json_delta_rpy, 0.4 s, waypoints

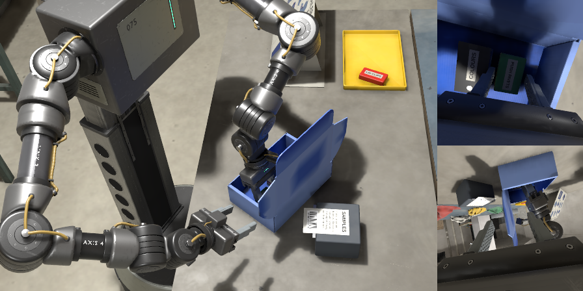R 482 -204 179, 16 87 -47, -98 18 0, 65. L 454 -24 37, 26 -6 -96, -19 -98 0, 57. Base. Camera 933 -772 1259, -43 51 -75, 83 55 -11

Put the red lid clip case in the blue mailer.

{"right": {"position": {"x": -0.5, "y": -0.8, "z": -0.6}}, "left": {"position": {"x": 0.2, "y": 36.1, "z": 70.0}, "rotation": {"roll": -0.1, "pitch": -0.2, "yaw": 0.0}, "grip": 0.59}}
